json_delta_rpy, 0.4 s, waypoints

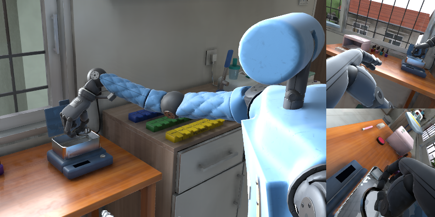R 708 -442 828, 9 -5 -99, 63 78 2, 0, tips 17 36 107, 25 54 109, 6 44 64, -13 42 57. L 449 42 841, 5 -86 -51, -96 10 -25, 96, tips 17 13 122, 29 -106 123, 6 -107 125, -18 -107 121. Camera 356 688 1381, 3 -93 -36, -100 -5 4

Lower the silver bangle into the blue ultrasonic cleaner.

{"right": {"position": {"x": 1.3, "y": -0.7, "z": -39.1}, "rotation": {"roll": -0.2, "pitch": -0.1, "yaw": -0.1}, "grip": 0.01, "thumb": {"thumb_x": 2.9, "thumb_y": 14.0, "thumb_z": -7.4}, "index": {"index_x": -1.0, "index_y": -13.7, "index_z": -9.3}, "middle": {"middle_x": 0.0, "middle_y": 0.1, "middle_z": 0.0}, "ring": {"ring_x": 0.2, "ring_y": -0.7, "ring_z": 0.7}}, "left": {"position": {"x": -0.4, "y": -0.1, "z": 0.0}, "rotation": {"roll": -0.1, "pitch": -0.2, "yaw": 0.0}}}
